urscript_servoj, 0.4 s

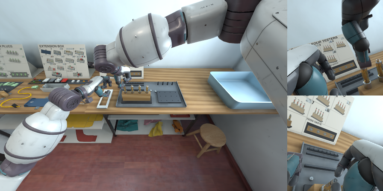R joints 139 9 -113 101 71 -85 119, 719 123 154, 0 -1 -100, 91 -42 1, 5, tips 24 40 133, 27 76 135, 8 54 91. L joints 39 42 -7 128 37 -50 32, 703 218 134, 45 -40 -80, -85 7 -52, 10, tips 24 -36 133, 26 -80 135, 9 -54 92. Torso joints 393. Base. Head 0 45. Camera 231 0 546, 71 0 -71, 0 -100 0
servoj([2.4257, 0.1564, -1.9676, 1.7666, 1.2352, -1.4783, 2.0733]) # right
rq_move(245) # right
set_thumb([0.024, 0.040, 0.133]) # right
set_index([0.027, 0.076, 0.135]) # right
set_middle([0.008, 0.054, 0.091]) # right
servoj([0.6739, 0.7347, -0.1193, 2.2311, 0.6504, -0.8787, 0.5549]) # left
rq_move(233) # left
set_thumb([0.024, -0.036, 0.133]) # left
set_index([0.026, -0.080, 0.135]) # left
set_middle([0.009, -0.054, 0.092]) # left
set_torso([0.393])
set_base([0.000, 0.000, 0.0000])
set_head([0.0002, 0.7857])

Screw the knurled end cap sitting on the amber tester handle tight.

servoj([2.4208, 0.3553, -1.9789, 1.8655, 1.1082, -0.9389, 1.3313]) # right
set_index([0.026, 0.077, 0.136]) # right
set_middle([0.008, 0.054, 0.092]) # right
servoj([0.6747, 0.7351, -0.1192, 2.2309, 0.6500, -0.8803, 0.5553]) # left
set_middle([0.008, -0.054, 0.092]) # left
set_base([0.000, 0.000, -0.0002])
